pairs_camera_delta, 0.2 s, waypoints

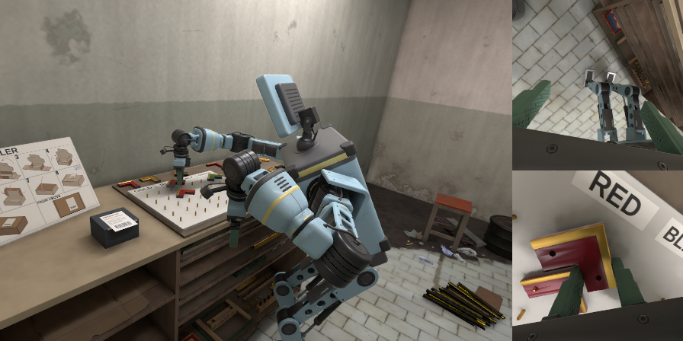R -359 48 1418, -11 93 34, -7 -35 94, 35. L -59 160 852, -11 81 57, 2 -57 82, 110. Base. Camera 1486, 11 -94 -34

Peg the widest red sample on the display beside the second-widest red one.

R: position x=-1 y=+7 z=+3 grip=-10 | base forward=+0 left=+0 turn_left=+0.0
